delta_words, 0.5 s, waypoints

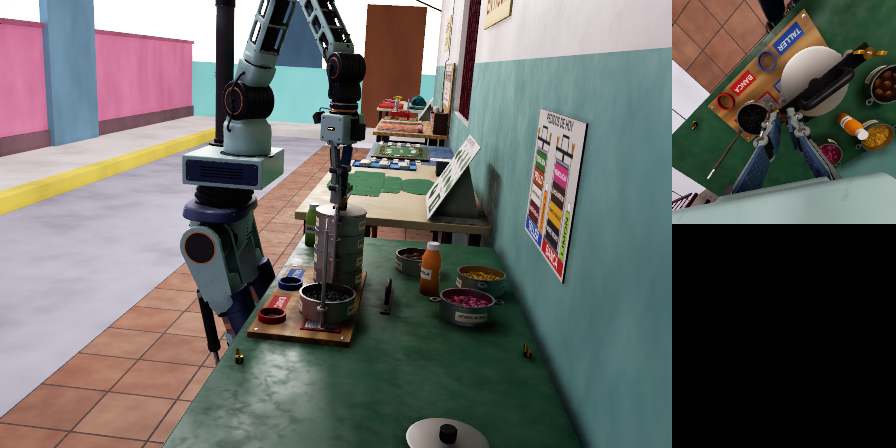R 23 289 1403, 0 100 0, 53 0 85, 13. Base. Camera 548, 1 25 97, 100 -5 0

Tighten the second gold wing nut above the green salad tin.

R left 1 open 11 B500500500
